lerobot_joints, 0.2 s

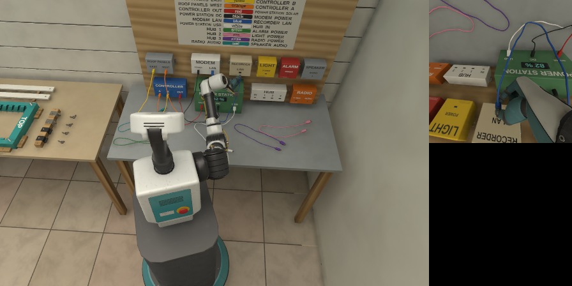R joints 44 13 78 -23 -80 -129, 624 -486 1095, 57 -82 -3, 14 13 -98, 1, tips 10 34 124, 17 57 126, 6 45 64, -10 43 57, -22 42 52. Torso joints 373. Base. Camera -547 -23 2168, 58 -16 -80, -25 -97 1
{"j1.pos": 43.8, "j2.pos": 13.2, "j3.pos": 78.5, "j4.pos": -22.7, "j5.pos": -80.1, "j6.pos": -129.1, "grip.pos": 2, "thumb_x.pos": 10.0, "thumb_y.pos": 34.4, "thumb_z.pos": 123.9, "index_x.pos": 16.7, "index_y.pos": 56.5, "index_z.pos": 125.8, "middle_x.pos": 6.5, "middle_y.pos": 45.1, "middle_z.pos": 63.5, "ring_x.pos": -9.9, "ring_y.pos": 42.6, "ring_z.pos": 56.9, "little_x.pos": -22.1, "little_y.pos": 41.8, "little_z.pos": 51.5, "t1.pos": 372.5, "forward.pos": 0.0, "left.pos": 0.0, "turn_left.pos": 0.0}

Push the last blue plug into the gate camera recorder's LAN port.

{"j1.pos": 43.8, "j2.pos": 13.2, "j3.pos": 78.5, "j4.pos": -22.7, "j5.pos": -80.1, "j6.pos": -129.1, "grip.pos": 0, "thumb_x.pos": 13.0, "thumb_y.pos": 40.4, "thumb_z.pos": 122.9, "index_x.pos": 17.7, "index_y.pos": 49.5, "index_z.pos": 123.8, "middle_x.pos": 6.5, "middle_y.pos": 44.1, "middle_z.pos": 65.5, "ring_x.pos": -9.9, "ring_y.pos": 42.6, "ring_z.pos": 57.9, "little_x.pos": -21.1, "little_y.pos": 40.8, "little_z.pos": 52.5, "t1.pos": 372.5, "forward.pos": 0.0, "left.pos": 0.2, "turn_left.pos": 0.0}
